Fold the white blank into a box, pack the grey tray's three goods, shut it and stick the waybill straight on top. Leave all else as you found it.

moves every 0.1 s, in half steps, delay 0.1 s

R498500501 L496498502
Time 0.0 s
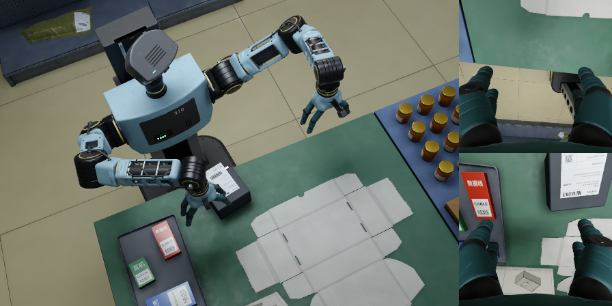C560 R445857411500600500589500545112t519434631i519566631m481566631r481434631e371816426 L536845476500600500411500455112t519566631i519434631m481434631r481566631e518825542

R498496501 L496494502
R496484502e502486499 L498484501e499486498
R496470502e502470499 L498468501e501470497
R496452502e502454499 L496452502e501454497
R496440502e503448501 L496440502e498444496
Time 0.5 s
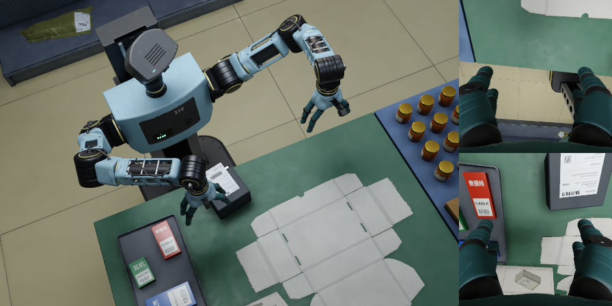C560 R445855411500600501589500545112t519434631i519566631m481566631r481434631e371815426 L536843476500600500411500455112t519566631i519434631m481434631r481566631e518823542

R498434501e505446502 L496434502e497440495
R498438501e505446502 L497438499e497440495
R498440501e503446501 L497440499e498442496
R497444499e502446499 L498444501e499444498
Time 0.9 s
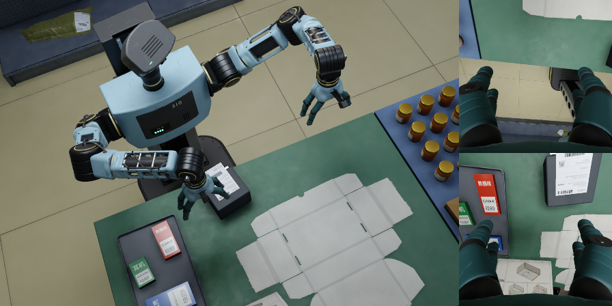C560 R445845411500600500589500545112t519434631i519566631m481566631r481434631e371805427 L536833476500600500411500455112t519566631i519434631m481434631r481566631e518814541

R496442500e502446499 L496442502e499444498
R496446502e502448499 L496444502e499446498
R496446502e502448499 L496446502e501448497
R498446501e502448499 L496446502e501446497
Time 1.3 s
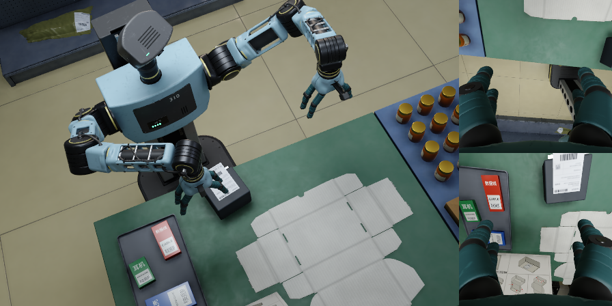C560 R445835411500600501589500545112t519434631i519566631m481566631r481434631e371796427 L536823476500600500411500455112t519566631i519434631m481434631r481566631e518804541

R498446501e502446499 L498444501e501446497
R498450501e502446499 L498450501e500446500
R496462502e498452496 L496460502e504454503
hold
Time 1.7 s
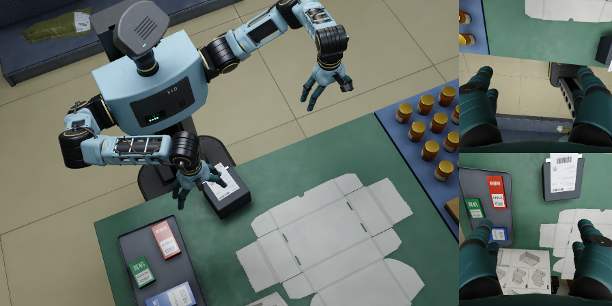C560 R445827411500600500589500545112t519434631i519566631m481566631r481434631e371787427 L536815476500600500411500455112t519566631i519434631m481434631r481566631e518795541

R496490502
hold
hold
hold
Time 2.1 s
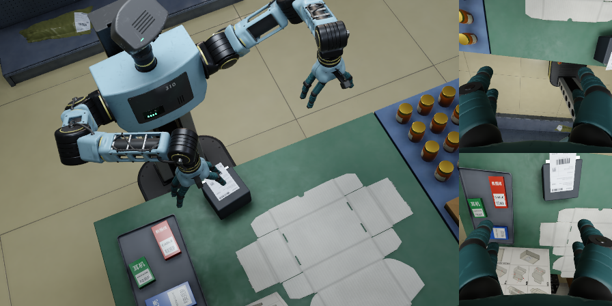C560 R445824411500600500589500545112t519434631i519566631m481566631r481434631e371783426 L536812476500600500411500455112t519566631i519434631m481434631r481566631e518792542

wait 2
R499500498498498496500
R505502493496494493500
R514502487493488486500e493498499
R523502480488482479500e488496499
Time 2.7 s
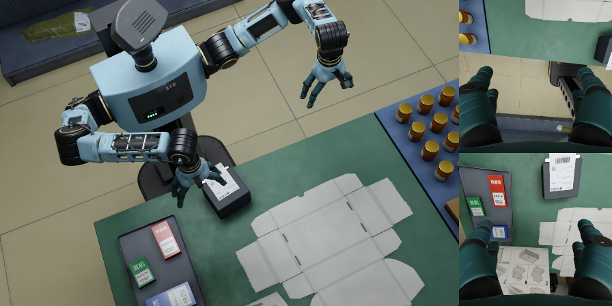C560 R445824410501600500589499546112t519434631i519566631m481566631r481434631e370783426 L536812476500600500411500455112t519566631i519434631m481434631r481566631e518792542

R532502473482474473500e484496499
R540500467477468467500e479496497
R546494462470460461500e474496497
R554488460464452458500e469496495
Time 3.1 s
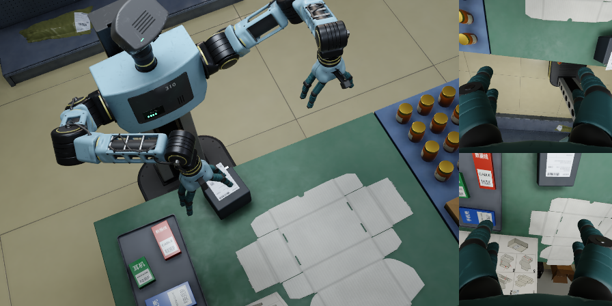C560 R451825406515599492581492558112t519434631i519566631m481566631r481434631e368782426 L536812476500600500411500455112t519566631i519434631m481434631r481566631e518792542

R558478458455446453500e464498495
R561468461449440450500e460498495
R562454467439434448500e454498496
R561440479431430445500e451498495
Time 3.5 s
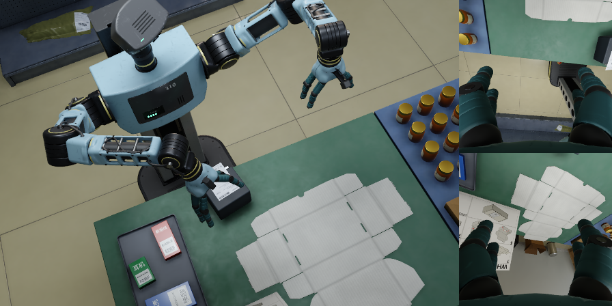C560 R462822399544587480558490581112t519434631i519566631m481566631r481434631e362782425 L536812476500600500411500455112t519566631i519434631m481434631r481566631e518792542

R555426493420426441500e447500497
R546412508412426438500e444502499
R533396526405428433500e443506497
R519384544402432428500e445510496
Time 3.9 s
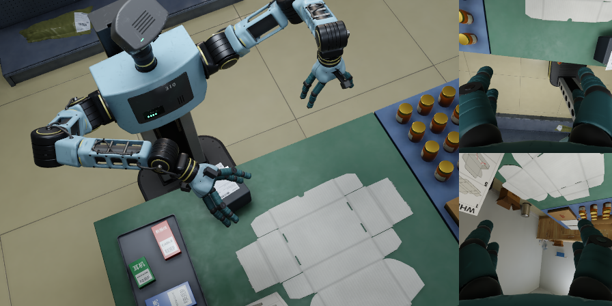C560 R472812396574562474524511596112t519434631i519566631m481566631r481434631e354781425 L536812476500600500411500455112t519566631i519434631m481434631r481566631e518792542

R501376566403434421500e447516492
R481384588411432419500
R463414607430426430500e463530483
R450458616447422450500e472534480
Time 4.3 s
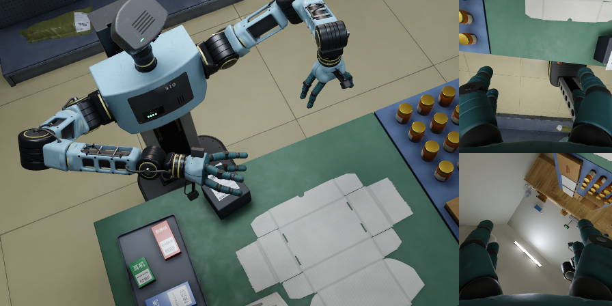C560 R476789405599506491503563578112t519434631i519566631m481566631r481434631e345783424 L536812476500600500411500455112t519566631i519434631m481434631r481566631e518792542

R440504614464418476500e481534480
R430546608473418500500e486534480 L498498501
R421580594479420526500e487532482
R414610575483430551500e488532484
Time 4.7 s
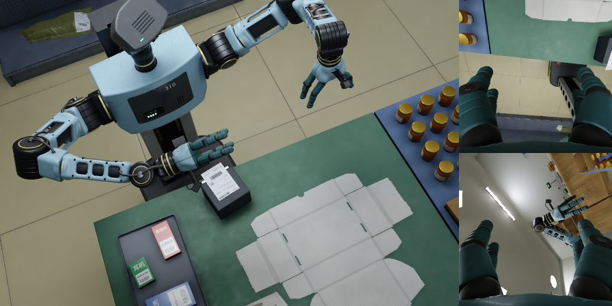C560 R467785424592488536488581558112t519434631i519566631m481566631r481434631e341789421 L536812476500600500411500455112t519566631i519434631m481434631r481566631e518792542

R407632550484442572500e487530486
R402646519483460588500e488528488
R398652488481478598500e488526490
R397650457478498604500e488524493
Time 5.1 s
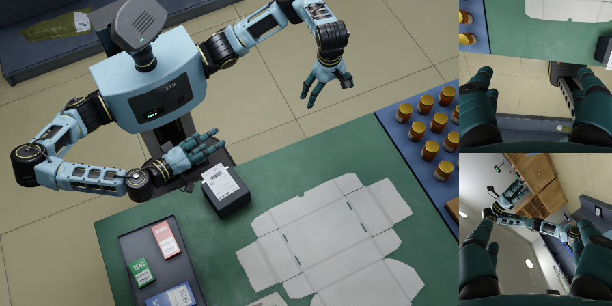C560 R452806435572520566444573539112t519434631i519566631m481566631r481434631e337794419 L536812476500600500411500455112t519566631i519434631m481434631r481566631e518792542

R396642433474516606500e490520494
R395628413471530604500e490520494
R395612400466544599500e490518494
R398594392464554589500e491518495
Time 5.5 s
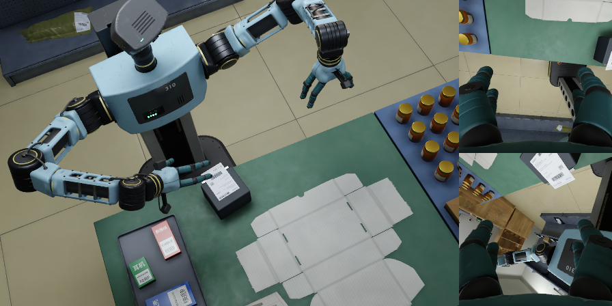C560 R436828428552560561415540533112t519434631i519566631m481566631r481434631e334798418 L536812476500600500411500455112t519566631i519434631m481434631r481566631e518792542

R401574388461558579500e492514497
R405556393462560568500e492514497
R413540400462560559500e492512497
R420528410464558549500e495510498
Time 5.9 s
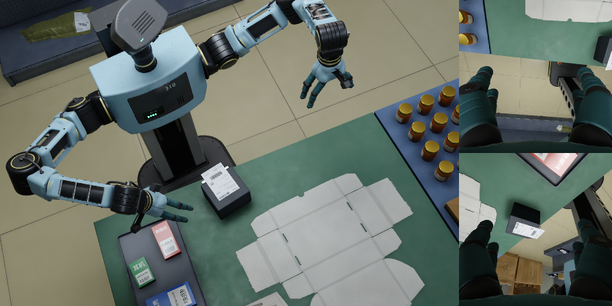C560 R419845409527590534416505554112t519434631i519566631m481566631r481434631e332801417 L536812476500600500411500455112t519566631i519434631m481434631r481566631e518792542

R431518423467552541500e497506499
R442510437473544531500e497508499
R455504453477534522500e499506498
R466502468483524515500e499504498
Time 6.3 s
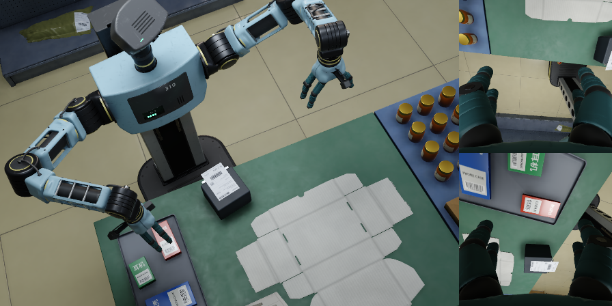C560 R405850393507599508440497580112t519434631i519566631m481566631r481434631e331803417 L536812476500600500411500455112t519566631i519434631m481434631r481566631e518792542

R480500481489516510500e501504497
Re502500499
hold
R498498501498500501500
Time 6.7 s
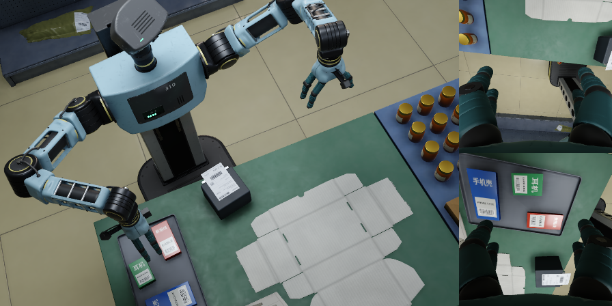C560 R401850388500600501449500586112t519434631i519566631m481566631r481434631e330804417 L536812476500600500411500455112t519566631i519434631m481434631r481566631e518792542

hold
hold
hold
R498500501
hold
R496500502
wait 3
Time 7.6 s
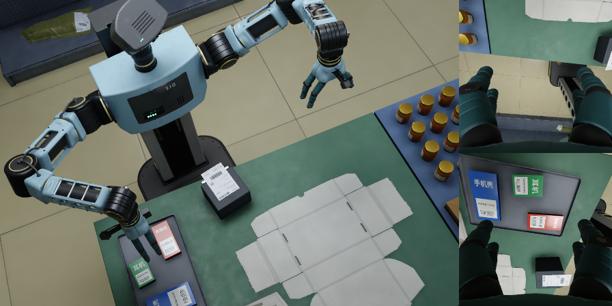C560 R401850388500600500449500586112t519434631i519566631m481566631r481434631e330803417 L536812476500600500411500455112t519566631i519434631m481434631r481566631e518792542

hold
L500504500501504497500
L501512497502512495500
L504524494504522489500
L508538489505534484500
L512550488507546479500
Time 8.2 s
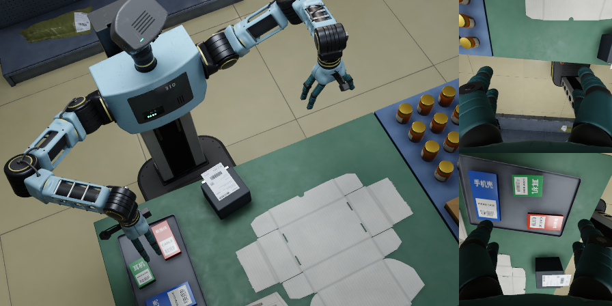C560 R401850388500600500449500586112t519434631i519566631m481566631r481434631e330803417 L537814476502600501408503460112t519566631i519434631m481434631r481566631e518792542

L514560484512560474500
L513570480516574470500e507516501
L510578475519588466500e508518503
L506586471524602464500e511522504
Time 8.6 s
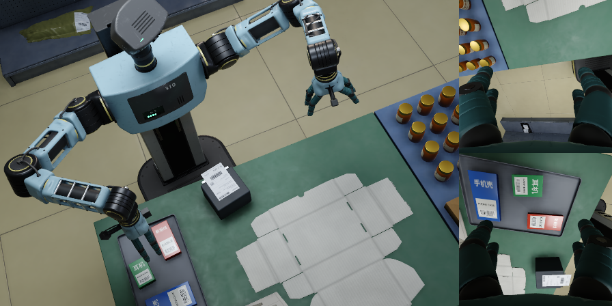C560 R401850388500600500449500586112t519434631i519566631m481566631r481434631e330803417 L540823473517598505402518492112t519566631i519434631m481434631r481566631e520795542

L499590467528616462500e513530503
L489594459533632457500e513534505
L468596440533648453500
L441590407520666446500
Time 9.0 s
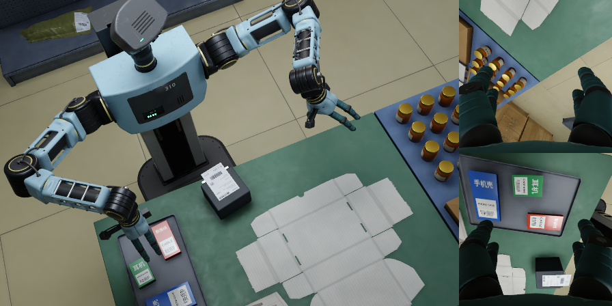C560 R401850388500600500449500586112t519434631i519566631m481566631r481434631e330804417 L541839467541591501424534555112t519566631i519434631m481434631r481566631e522800542

L412570370494666447500
L389534345463648460500
L377490340437620480500
L375450350420598501500
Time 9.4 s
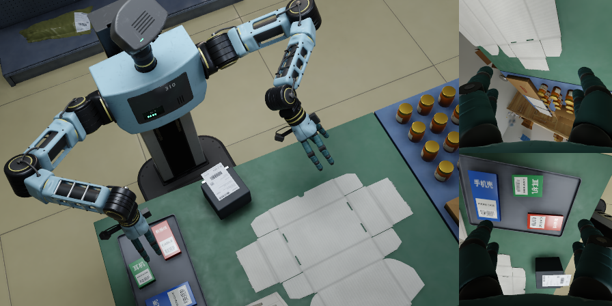C560 R401850388500600500449500586112t519434631i519566631m481566631r481434631e330803417 L530851446549576458509544590112t519566631i519434631m481434631r481566631e524807543

L372420371412586516500
L370398399412584525500
L365384435414584529500
L362374472418588524500
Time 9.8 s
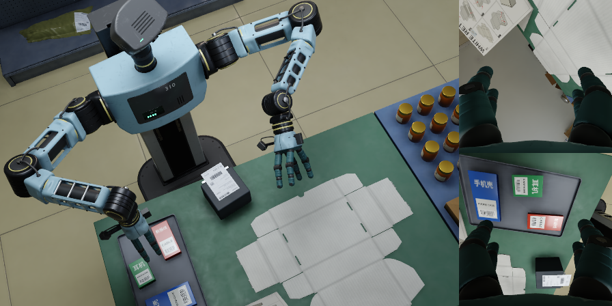C560 R401850388500600500449500586112t519434631i519566631m481566631r481434631e330803417 L508840421512545412545577545112t519566631i519434631m481434631r481566631e525812542

L353372514422596518500
L341378558427606505500e504518503
L324396604432616484500e503510496
L311438646441624457500e503504487
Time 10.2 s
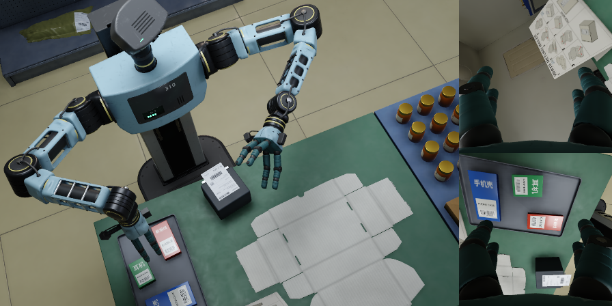C560 R401850388500600500449500586112t519434631i519566631m481566631r481434631e330803417 L482819419459502409544588482112t519566631i519434631m481434631r481566631e526816543

L321492670453624432500e503496479
L356546669467612409500e502488472
L406588649477594398500e501482470
L458610619484576390500e500476469
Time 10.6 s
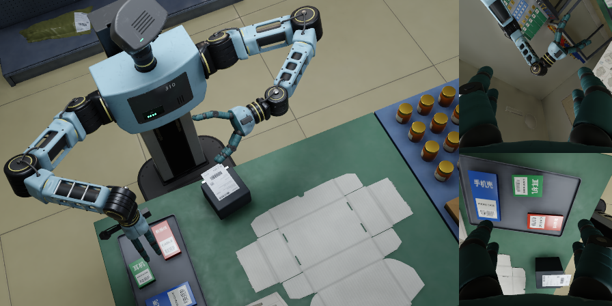C560 R401850388500600500449500586112t519434631i519566631m481566631r481434631e330803417 L450814446410504456537560430112t519566631i519434631m481434631r481566631e526816542

L504616589487558388500e498474470
L541608560489540387500e498474472
L568592534489526392500e498478474
L586570511488512399500e497478475
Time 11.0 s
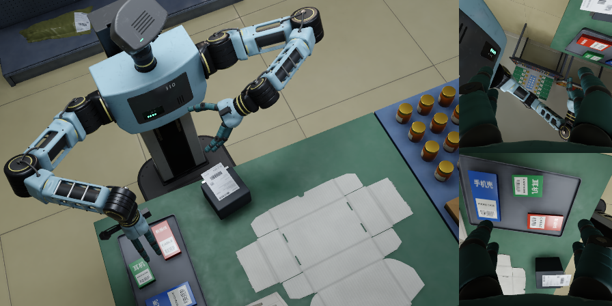C560 R401850388500600500449500586112t519434631i519566631m481566631r481434631e330803417 L447834464419558487535530411112t519566631i519434631m481434631r481566631e526813538

L592548497488502408500e498482479
L592526488486496418500e497482481
L586510485487492428500e497484481
L574498484486488440500e497484484
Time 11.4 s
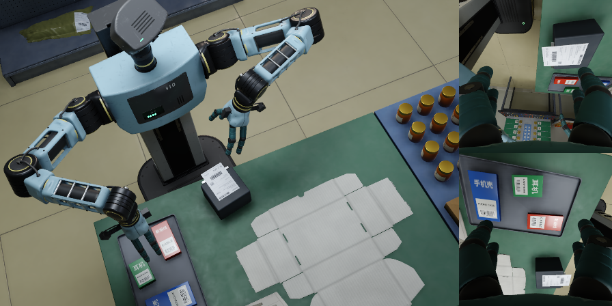C560 R401850388500600500449500586112t519434631i519566631m481566631r481434631e330803417 L462845465460591486540503408112t519566631i519434631m481434631r481566631e526810535

L561490483487488451500e498486487
L547488486489490463500e499492489
L531488491490492476500
L517492494
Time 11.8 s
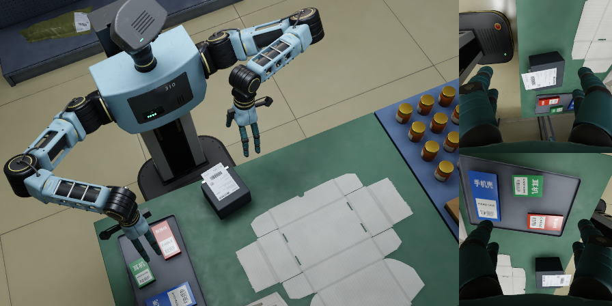C560 R401850388500600500449500586112t519434631i519566631m481566631r481434631e330803417 L474845462490597478542484411112t519566631i519434631m481434631r481566631e526808533

hold
L502496499499498498500
hold
L499498503
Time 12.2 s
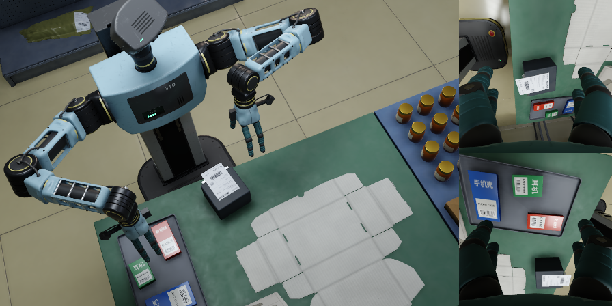C560 R401850388500600500449500586112t519434631i519566631m481566631r481434631e330803417 L477844461496597476543480412112t519566631i519434631m481434631r481566631e526808533

hold
B500501500
B500505499
B501513498
B502523497
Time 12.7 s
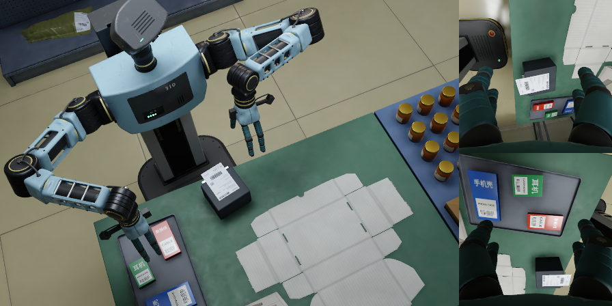C560 R401850388500600500449500586112t519434631i519566631m481566631r481434631e331803417 L477844462496597476543480412112t519566631i519434631m481434631r481566631e526808533

B502533497
B503541496
B504547495
B504553493
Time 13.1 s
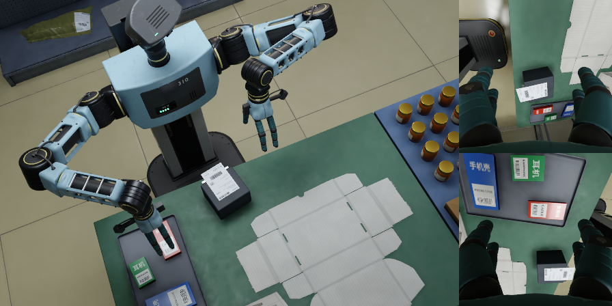C560 R412850393500600500450500587112t519434631i519566631m481566631r481434631e342803423 L489844466496597476543480412112t519566631i519434631m481434631r481566631e539808537

B504559493
B504563493
B505565493
B505566492
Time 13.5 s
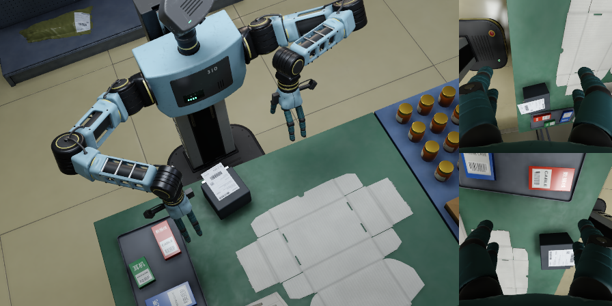C560 R432851403500600500452500588112t519434631i519566631m481566631r481434631e363803434 L511844474496597476541480411112t519566631i519434631m481434631r481566631e562808544

B505566492
B505565492
B504563493
B504559493
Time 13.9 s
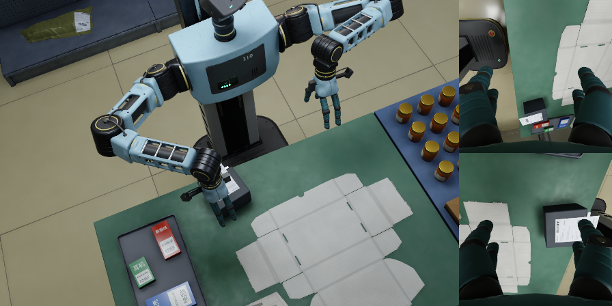C560 R454850412500600500454500589112t519434631i519566631m481566631r481434631e388803446 L534844481495597476539480410112t519566631i519434631m481434631r481566631e590808551

B504554494
B504547494
B503540495
B502532496
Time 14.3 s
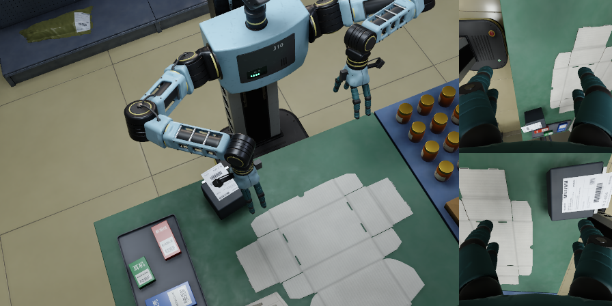C560 R478850422500600500456500590112t519434631i519566631m481566631r481434631e409803455 L559844489494597476537480409112t519566631i519434631m481434631r481566631e613808556

B501524497
L494498501499500498500 B501515498
hold
hold
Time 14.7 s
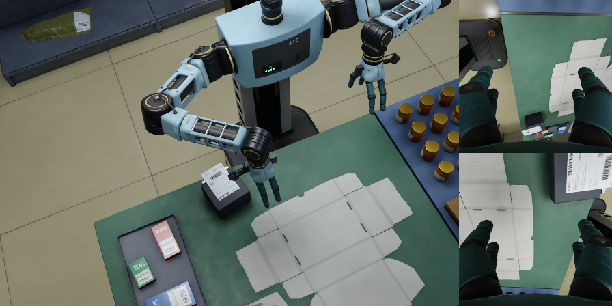C560 R487850425500600500457500590112t519434631i519566631m481566631r481434631e418803460 L569844492494597476536479409112t519566631i519434631m481434631r481566631e623808559

hold
hold
hold
hold
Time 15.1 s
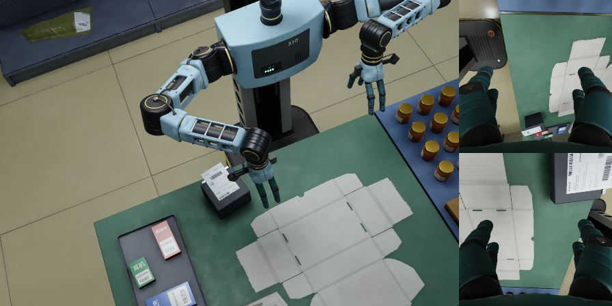C560 R486851425500600500457500590112t519434631i519566631m481566631r481434631e418803460 L568844491495597476536479409112t519566631i519434631m481434631r481566631e623808559

hold
hold
R511528468 L499514503t500494500i500506500m500506500r500494500
R526554434 L500530504t500488500i500512500m500512500r500488500
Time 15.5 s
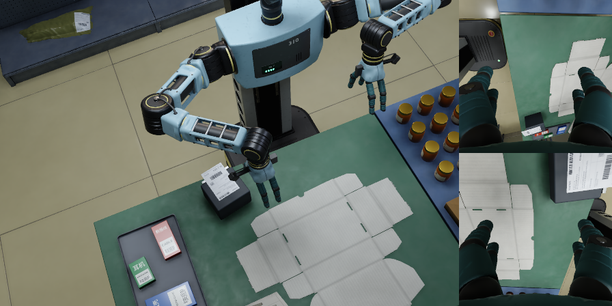C560 R486850425500600500457500590112t519434631i519566631m481566631r481434631e419803460 L569844492495597476536479409112t519566631i519434631m481434631r481566631e623808559

R537576408 L500542504t500488500i500512500m500512500r500488500
R540584400 L502546504t500489500i500511500m500511500r500489500
R540586400497502499500 L500546504t500489500i500511500m500511500r500489500
R540586400497502499500 L499546507t500489500i500511500m500511500r500489500
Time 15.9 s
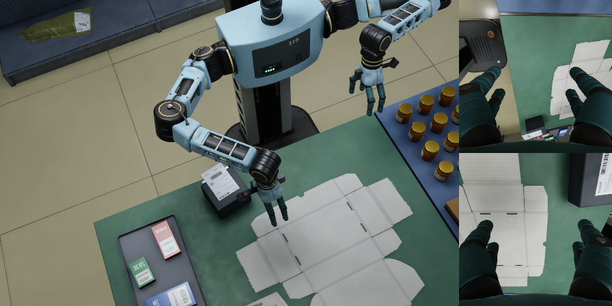C560 R492861412499600501457499590112t519434631i519566631m481566631r481434631e428807455 L569850492495597476536479409091t519553631i519446631m481446631r481554631e624810559

R540586400 L499544507500498500500t500490500i500511500m500511500r500489500
R539588403 L501546506t500497500i500505500m500505500r500495500
R529602428 L500546504t500488499i500519499m500519499r500481499
R517610458 L500544504t500497500i500504500m500504500r500496500
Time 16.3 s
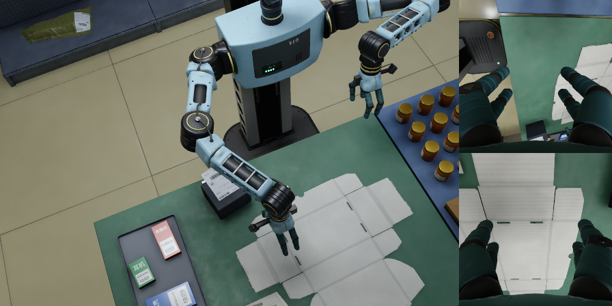C560 R499876395500600502458498591112t519434631i519566631m481566631r481434631e446816450 L569858493495597476537479409068t519542631i519457631m481457631r481543631e625813560

R505584484 L498530505t500487498i500519497m500519497r500481497
R500546496 Lt500504500i500495500m500495500r500505500
Li500494500m500494500r500506500
hold
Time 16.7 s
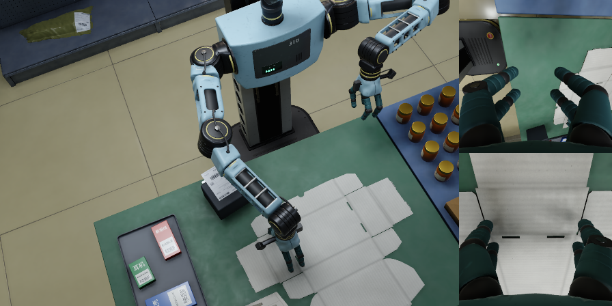C560 R501890390500600501458499591112t519434631i519566631m481566631r481434631e455824450 L569864493495597476537479409046t519533630i519470630m481470630r481530630e625816561

hold
hold
R498502501
R496506502
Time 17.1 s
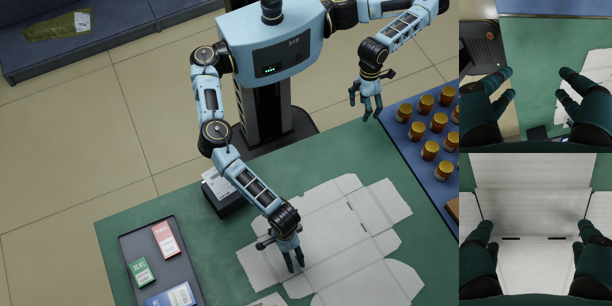C560 R501891389500600500458500591112t519434631i519566631m481566631r481434631e455824450 L569864493495597476537479409063t519540631i519461631m481461631r481539631e625816561

R496510502
R496512502
R496514502
R496514502
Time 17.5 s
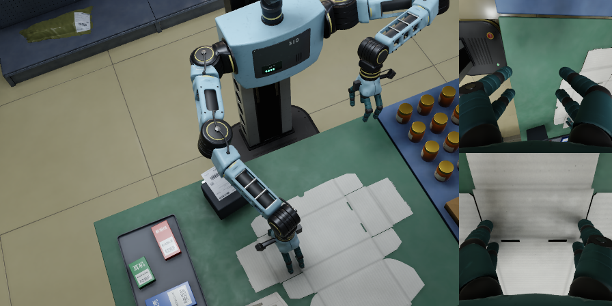C560 R501892389500600500458500591112t519434631i519566631m481566631r481434631e455825450 L569864493495597476537479409063t519540631i519461631m481461631r481539631e625816561

R496514502
R496512502
R496514502
R499498503
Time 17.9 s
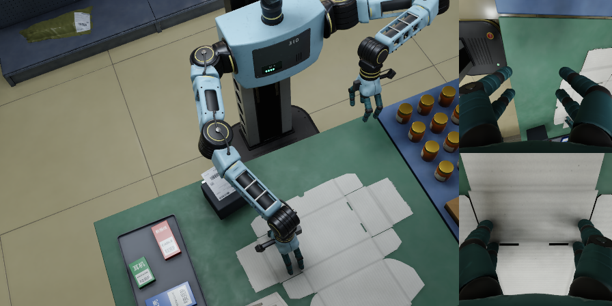C560 R501894389500600500458500591112t519434631i519566631m481566631r481434631e455826450 L569864493495597476537479409063t519540631i519461631m481461631r481539631e625816561

hold
hold
hold
hold
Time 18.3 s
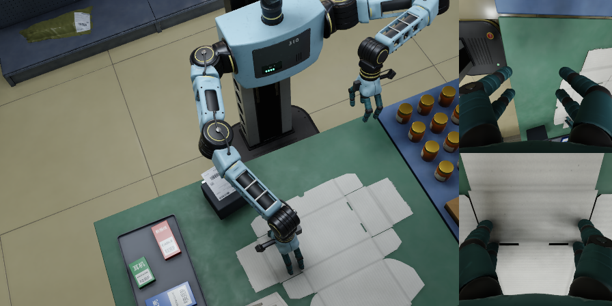C560 R501894389500600500458500591112t519434631i519566631m481566631r481434631e455826450 L569864493495597476537479409063t519540631i519461631m481461631r481539631e625816561

hold
R500510504
R503518512
R518518538500502500500
R537516566500504500500
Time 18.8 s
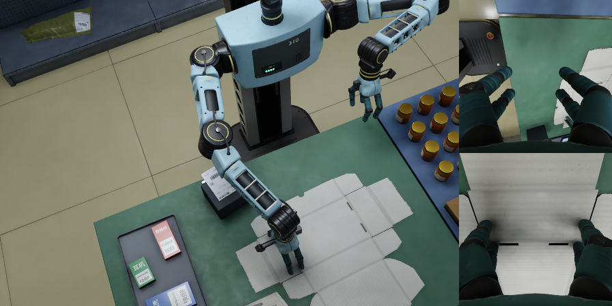C560 R501894389500600500458500591112t519433631i519566631m481567631r481433631e455826450 L569864493495597476537479409063t519540631i519461631m481461631r481539631e625816561

R549516587500506500500m500499501r500502501
R554516596502506499500t500502501
R555516598501506497500
R555516598501506497500m500498501r500503502
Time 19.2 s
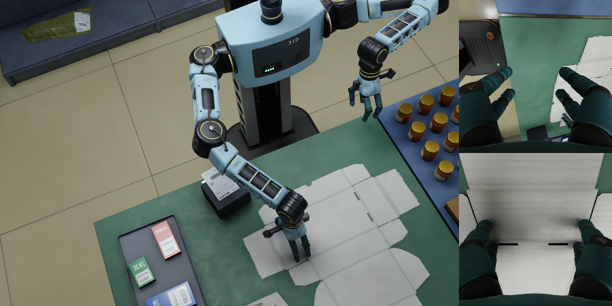C560 R508894401499600500460500592112t519433631i519566631m481567631r481433631e451824449 L569864493495597476537479409063t519540631i519461631m481461631r481539631e625816561

R554516601500506500500t499502501i500499501
R551516595500506500500
R536516569r500504501
R519516540t499503501
